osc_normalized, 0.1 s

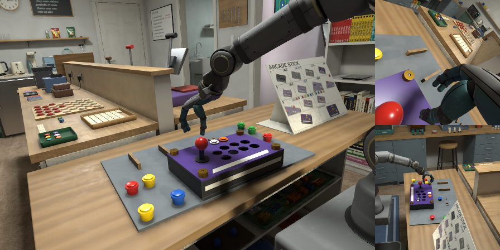R 489 162 129, 0 -1 -100, 96 30 0, 44, tips 13 11 104, 20 67 105, 5 68 105. Base. Camera -61 498 358, 82 -47 -31, -51 -86 -6

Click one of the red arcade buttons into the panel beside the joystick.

[-0.015, 0.167, 0.005, -0.003, 0.002, 0.050, -0.09, 0.000, 0.000, 0.000, 0.000, 0.000, 0.000, 0.000, 0.000, 0.000, 0.000, 0.000, 0.000]
